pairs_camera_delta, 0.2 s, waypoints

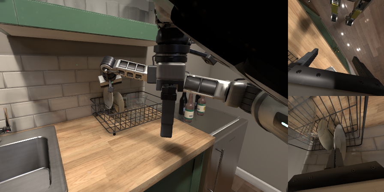R -189 -35 789, -14 50 85, -91 28 -32, 2. L 50 48 308, -2 96 27, -15 27 -95, 110. Camera 390, 2 -96 -27

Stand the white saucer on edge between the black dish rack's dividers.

R: position x=-4 y=+23 z=+4 rotation rx=+0.3 ry=+0.0 rz=-0.3 grip=-1 | L: position x=+0 y=+0 z=+0
